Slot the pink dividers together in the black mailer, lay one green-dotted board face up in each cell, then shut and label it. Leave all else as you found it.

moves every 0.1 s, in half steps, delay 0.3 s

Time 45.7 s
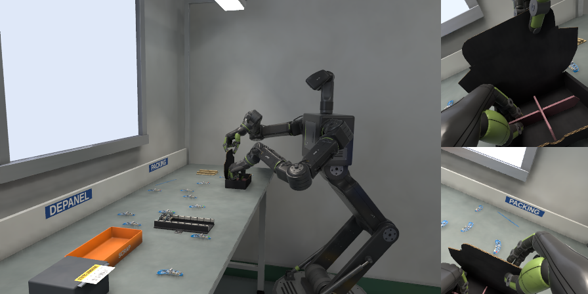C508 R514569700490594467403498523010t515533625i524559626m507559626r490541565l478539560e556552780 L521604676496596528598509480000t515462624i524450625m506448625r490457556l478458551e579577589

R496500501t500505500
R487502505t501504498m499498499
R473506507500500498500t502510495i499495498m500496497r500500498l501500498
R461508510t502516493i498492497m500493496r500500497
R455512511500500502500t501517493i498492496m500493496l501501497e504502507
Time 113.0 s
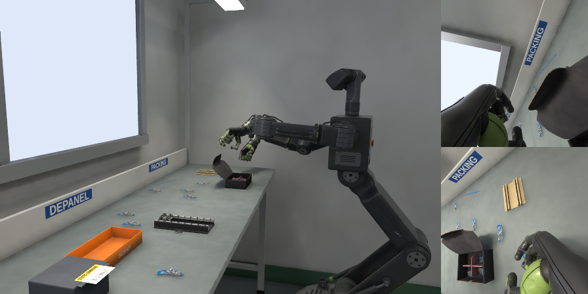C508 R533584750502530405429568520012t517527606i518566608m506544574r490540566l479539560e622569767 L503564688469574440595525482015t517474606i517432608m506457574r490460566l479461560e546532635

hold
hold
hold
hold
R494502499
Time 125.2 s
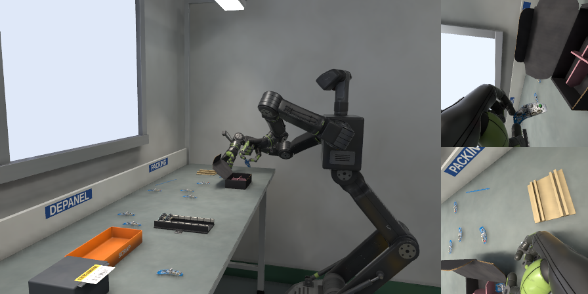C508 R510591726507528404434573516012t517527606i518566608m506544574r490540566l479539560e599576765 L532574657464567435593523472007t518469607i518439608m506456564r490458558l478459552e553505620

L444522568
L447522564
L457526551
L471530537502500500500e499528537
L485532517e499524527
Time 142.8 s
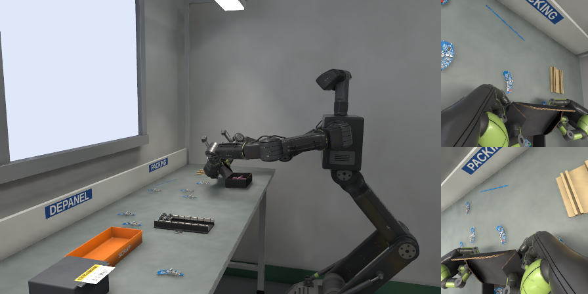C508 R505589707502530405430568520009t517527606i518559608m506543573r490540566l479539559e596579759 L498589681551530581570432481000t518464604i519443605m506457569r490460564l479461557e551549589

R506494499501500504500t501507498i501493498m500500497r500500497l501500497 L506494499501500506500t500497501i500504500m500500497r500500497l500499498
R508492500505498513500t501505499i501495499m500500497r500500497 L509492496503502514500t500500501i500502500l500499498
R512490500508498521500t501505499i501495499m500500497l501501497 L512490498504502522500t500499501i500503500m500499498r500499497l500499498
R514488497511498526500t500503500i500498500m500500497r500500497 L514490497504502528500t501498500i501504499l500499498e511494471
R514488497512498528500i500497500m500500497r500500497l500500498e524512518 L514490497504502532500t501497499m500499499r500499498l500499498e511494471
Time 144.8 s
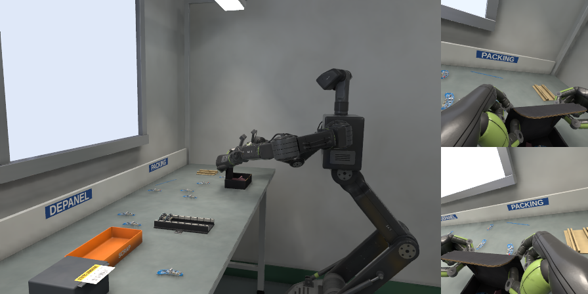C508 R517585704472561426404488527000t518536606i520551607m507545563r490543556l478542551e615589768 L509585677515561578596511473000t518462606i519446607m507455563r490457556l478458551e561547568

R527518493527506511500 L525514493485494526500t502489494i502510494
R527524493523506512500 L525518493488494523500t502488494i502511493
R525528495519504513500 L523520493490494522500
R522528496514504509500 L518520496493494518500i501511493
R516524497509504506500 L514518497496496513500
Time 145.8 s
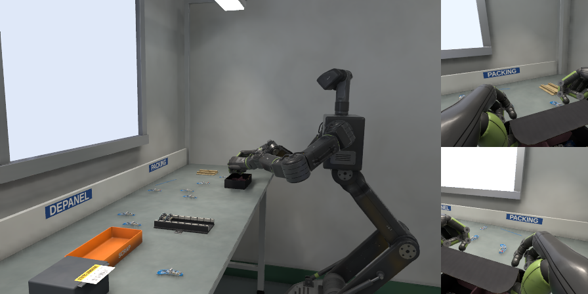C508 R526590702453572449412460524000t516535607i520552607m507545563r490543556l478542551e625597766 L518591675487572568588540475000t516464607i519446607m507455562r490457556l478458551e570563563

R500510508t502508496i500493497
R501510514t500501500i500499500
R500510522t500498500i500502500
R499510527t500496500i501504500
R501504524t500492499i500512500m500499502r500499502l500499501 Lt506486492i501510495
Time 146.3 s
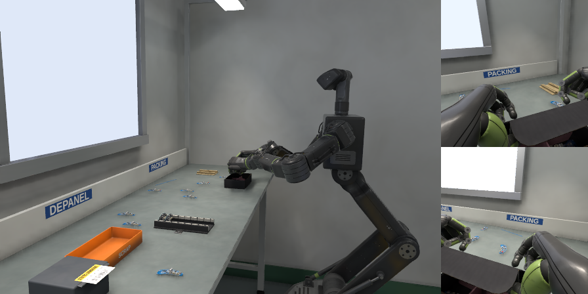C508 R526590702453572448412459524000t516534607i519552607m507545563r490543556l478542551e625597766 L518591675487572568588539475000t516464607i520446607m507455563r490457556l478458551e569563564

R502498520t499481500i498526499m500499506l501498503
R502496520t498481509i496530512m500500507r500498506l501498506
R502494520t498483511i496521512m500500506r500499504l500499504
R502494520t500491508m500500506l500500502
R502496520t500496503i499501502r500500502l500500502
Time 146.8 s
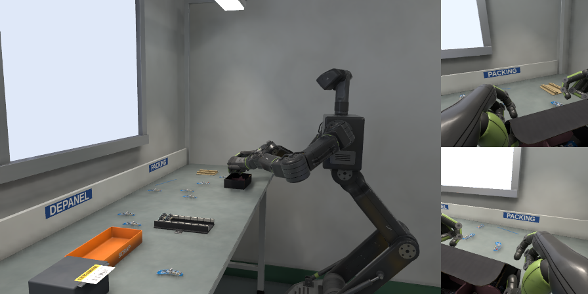C508 R526592708454572449411461524029t515517609i518577611m507544568r490541559l478540554e627595770 L518591675487572568588539475000t517463607i521446607m507455563r490457556l478458551e569563563

R504496528t500499501
R503492534502500498500t500499501r500500502e508476529
R503478534502500489500r500500502l501500502e491462535 Lt505485491
R501462526504500479500r500500502e467452531
R498452513504500471500r500500502e449448520
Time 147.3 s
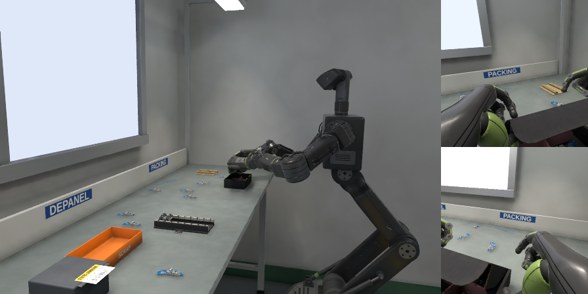C508 R526591715454573449411461524042t514508618i515587620m507544574r490541563l478540558e630591775 L518591675487572568588540475000t517463607i521446607m507455563r490457556l478458551e569563563

R498450500505500466500l500499501
R498454490505500466500
R496460482505500466500
R494468473505498466500
R494478462507498466500
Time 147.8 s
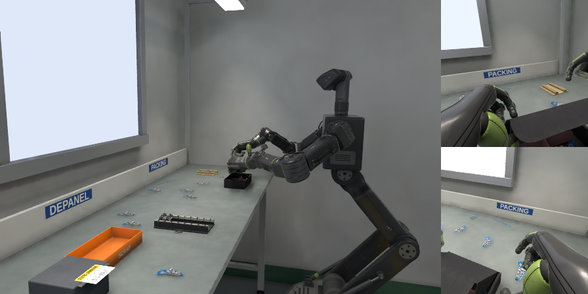C508 R526580718475584452404484523043t515507618i515587620m507544574r490541566l478539560e616578779 L518591675487572568588540475000t517463607i521446607m507455563r490457556l478458551e569563563

R494486452507500466500
R494492442505500466500
R494496438505500466500
R494500438506500468500
R493500436506500468500
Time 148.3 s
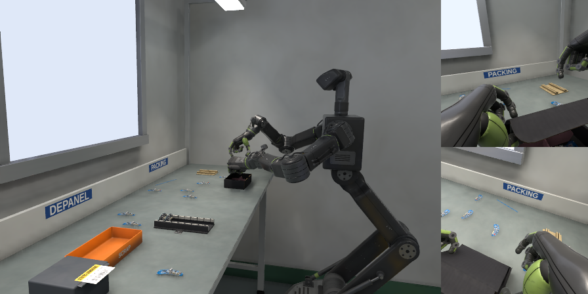C508 R525576707503590457404514522043t515507618i515587620m507544574r490541566l478539560e596568768 L518591675487572568588540475000t517463607i521446607m507455563r490457556l478458551e569563563

R494502438506500468500
R495508446504498471500e460464445
R498518458504498477500e472464463
R498522478502500489500e487474488
R501524494e500486508
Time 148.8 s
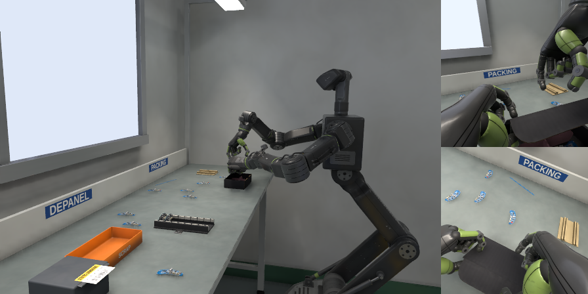C508 R525577690530588463412541523043t515507618i515587620m507544574r490541566l478539560e582559751 L518591674487572568588540475000t517463607i521446607m507455563r490457556l478458551e569563563

R503516504
R503504504500500500500
hold
hold
hold
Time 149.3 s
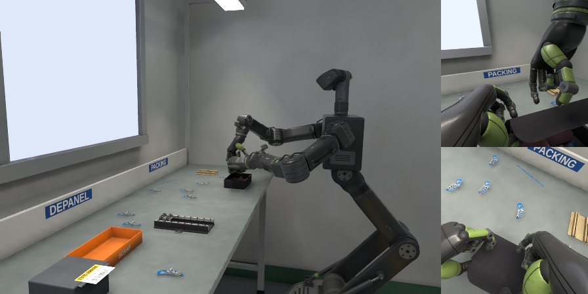C508 R524582688535586464414545524043t515507618i515587620m507544574r490541566l478539560e581555750 L518591674487572568588540475000t517463607i521446607m507455563r490457556l478458551e569563563

hold
hold
hold
R501498504
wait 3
R504506499500502502500
R506514499501502504500
R506520499502502508500
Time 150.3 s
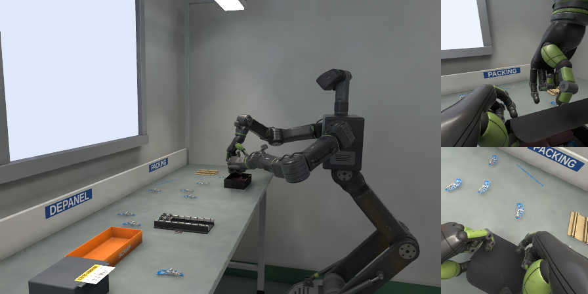C508 R524582688535586464414545524043t515507618i515587620m507544574r490541566l478539560e581555750 L518591674487572568588540475000t517463607i521446607m507455563r490457556l478458551e569563563

R504518501502502512500
R502516502505502513500
R500514502505500515500
R496516503502500512500
R493518504501500504500t500501500
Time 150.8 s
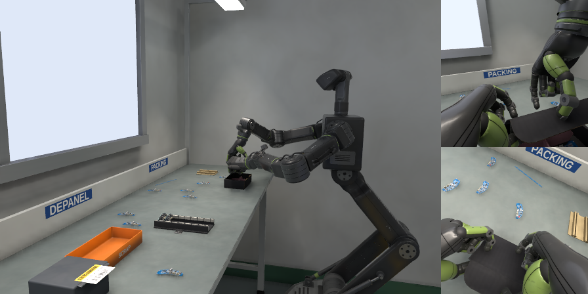C508 R525586687527590465411538526043t515507618i515587620m507544574r490541566l478539560e583559752 L518591674487572568588540475000t517463607i521446607m507455563r490457556l478458551e569563563

R493518504499500494500
R495516503495500487500 Lt506485490
R498510502496500489500
Rt500503499
hold
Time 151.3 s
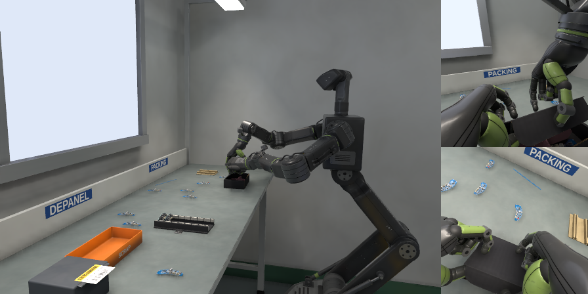C508 R522590688527590465411537526044t515505619i515586619m507544574r490541566l478539560e583560752 L518591674486572568588540475000t518463607i521446607m507455563r490457556l478458551e570563563

Rt500504499
Rt500504499
Rt500505499
L502500502500500500500t504488493i500509496
R504508501i499501501 L502502498501496504500t502496498i500503499
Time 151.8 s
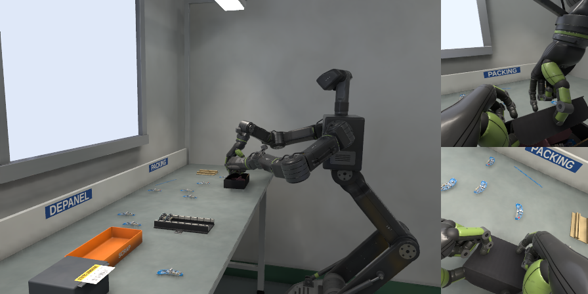C508 R522590688528589465411538526044t515505618i515586619m507544574r490541566l478539560e583560752 L518591674487572568588540475000t518463607i521446607m507455563r490457556l478458551e569563563

R504508501500498498500t500505499 L498506492502492508500t500501500i500499500
R504508501500496498500 L495506487502492508500t500503500i500497500
L493504483502492508500t500505500i500495500
R504506501501496496500i500501501 L493500483t498517499i499483500m500501505r500502504l500500503e508498490
R505506503502496498500 L493496485t497521498i497481500m500502507r500501503l500501503
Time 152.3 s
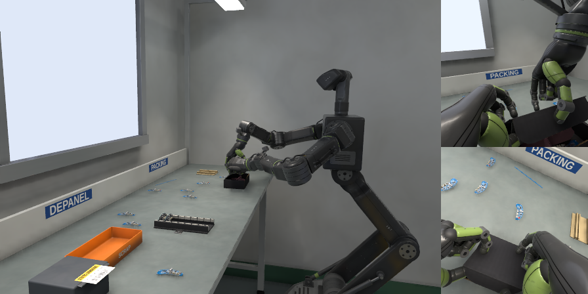C508 R523590688527590465410537525042t515508618i515586619m507544574r490541566l478539560e583560752 L517592673481571568587544479000t518465608i521444608m507455563r490457556l478458551e572567563

R505504503500496498500t500503500 L493494485t498513499m500501509r500502507l501502506
Ri500500501 L493494485t500504499i497494500r500501504
R507504503500496498500t499502500 L493494485t500499500i498499500m500499504r500500504l500500503
L493494483m500499502r500500502l500500502
R504502501500496498500t498501500 L487492478i499500500r500500502l500500502
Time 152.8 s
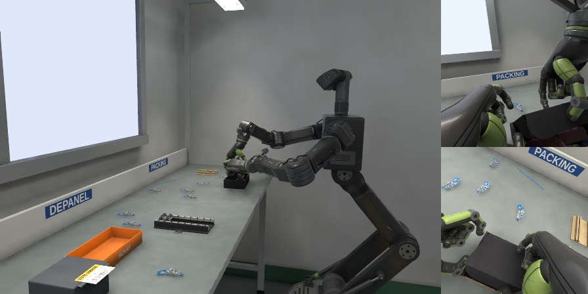C508 R523590688528590467410536522041t516509618i515587619m507544574r490541566l478539560e583560752 L515592668478570568587546481028t516483607i518424608m507457572r490459562l479460557e574565560

R504502501500496500500 L485486475m500500501
R508506500501498506500i501498500 L489472478r500501501
R511510502503500514500t498501499 L493460487r500501501
R512512500504500518500t497501499 L503460514
R510514500504500520500t497501499 L509472535r500500501
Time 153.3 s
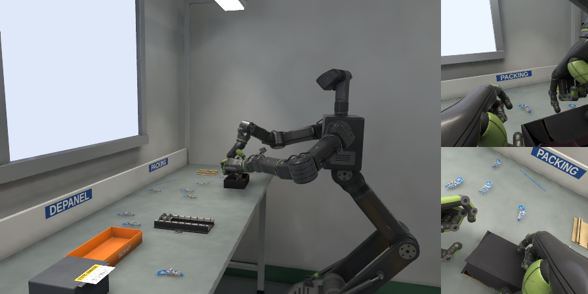C508 R523590688526591468408534520042t516508619i514588620m507544574r490541566l478539560e584561753 L511589662478570568587546481027t516482607i516424608m507456574r490459565l478460559e575561556

R508516500504498522500i500497500 L512486549
R506518501505498524500t498501500 L511496553e471516537
R506518501504500522500e516512517 L511500555e471518538
R506518501506500521500 L510502551e475522540
R506518501506500521500 L510512541e484524532
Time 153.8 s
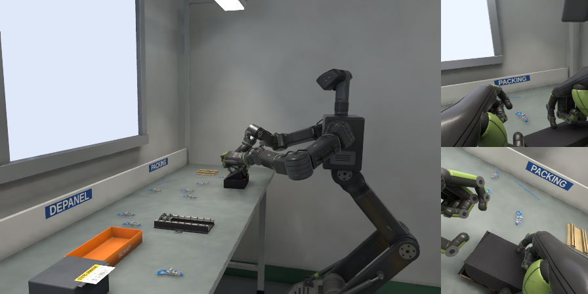C508 R524593688507596472403513521043t514507618i515587619m507544574r490541566l478539560e588565758 L512583671478570568587545481027t516482607i516424608m507456574r490460566l478460559e570560561

R508518500504500522500 L507520527e492522522
R506518501504500518500 L505522513e498518513
R506516501503500514500 L503518504e503514505
R504512501502500508500t500502500 L502512502e502508502
Le500502502
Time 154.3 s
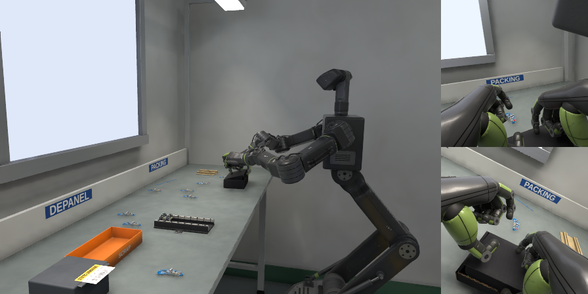C508 R525597688487596476403492521043t514507618i515587619m507544574r490541566l478539560e591569761 L514587680478570568587546481027t516482607i516424608m507456574r490460566l478460559e566566569

Rt501502500
Rt501502499
Ri501497501
Rt502502499
R504504501t502498505i501499507
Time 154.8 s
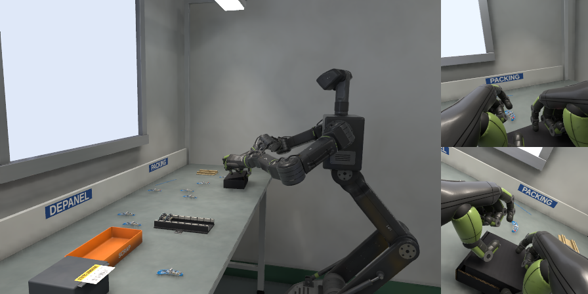C508 R525598688482596477403487521043t514507619i515587619m507544574r490541566l478539560e592570762 L514589680478570568587546481027t516482607i516424608m507456574r490460566l478460559e567567569

R508502498t499496507i500500508
R510500498t500497506i500503506 L500500500
R510496498t502497502 L502504500
R508494498t503498500i501503500 L502508500
R506490499t500498500i500502500 L502508502
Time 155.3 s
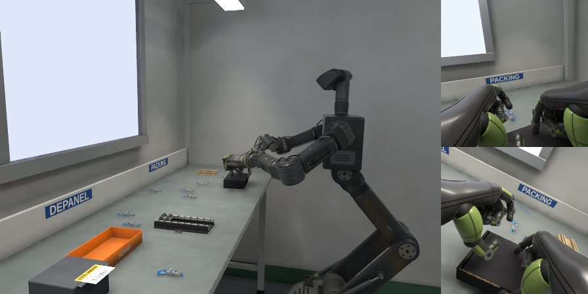C508 R526598688483596477403488521048t514503625i515588627m507544574r490541566l478539560e592570762 L514589680478570568587546481027t516482607i516424608m507456574r490460566l478460559e567567569

R506486501i500502499 L502508502
R508486500i499501498 L502508502
R506488501t499500499 L502510500
R506488499 L502510502
R506488499 L502510502
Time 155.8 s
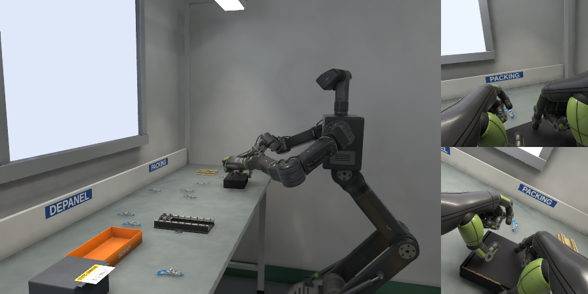C508 R527596687484596477403488521052t515501625i515591626m507544574r490541566l478539560e592569762 L514592680478570568587546481027t516482607i516424608m507456574r490460566l478460559e567569569

R506488501 L502508502
R506488501 L502510500
R506490501 L502510502
R506490499 L502506502
R506488499
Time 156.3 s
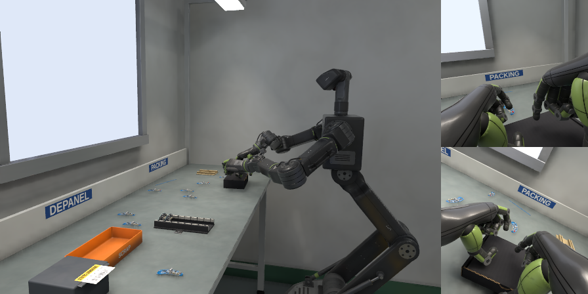C508 R528593687484596477403489521052t515501624i515592625m507544574r490541566l478539560e592568762 L514595680478570568587546481027t516482607i516424608m507456574r490460566l478460559e568571569

R506490501
R504494501
hold
Lt500499500
hold
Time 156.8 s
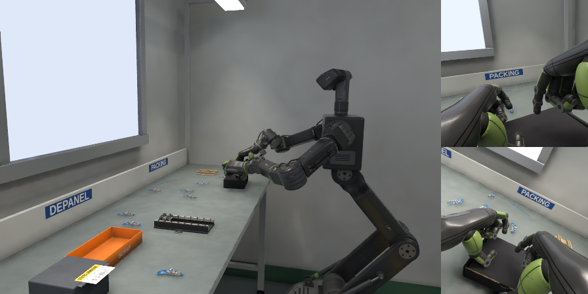C508 R529591687484596477403489521052t515501624i515592625m507544574r490541566l478539560e591567762 L514596680478570568587545481027t516482607i516424608m507456574r490460566l478460559e569571570

hold
hold
L502498502
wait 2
L502486502
L502470502
L502452502500500502500e487472496
L502446502e485466497
L502464500
L502484500
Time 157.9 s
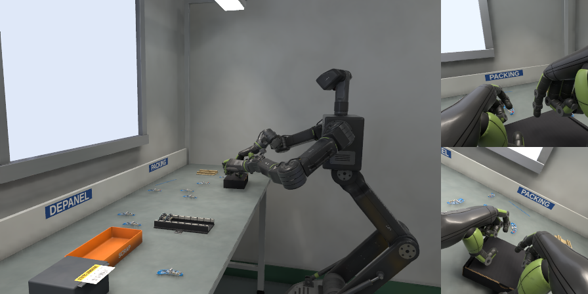C508 R529591687484596477403489521052t515501624i515592625m507544574r490541566l478539560e591567762 L514592680478570568587545481026t516481607i516424608m507456574r490460566l478460559e567568569

hold
L502498502
Lt500501500
Lt501502504i499497506
Lt502509512i498488514
